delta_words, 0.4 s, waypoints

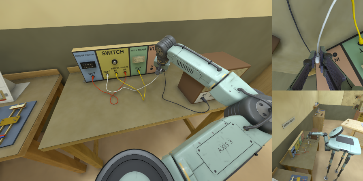R 163 375 562, 14 85 50, -90 -10 43, 10. Base. Head -2 45. Camera 480, 0 70 71, 100 0 0

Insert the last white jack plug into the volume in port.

R left 14 down 16 away 28 tipnear 9 ccw 24 tipright 3 close 10 B500500500 E500500
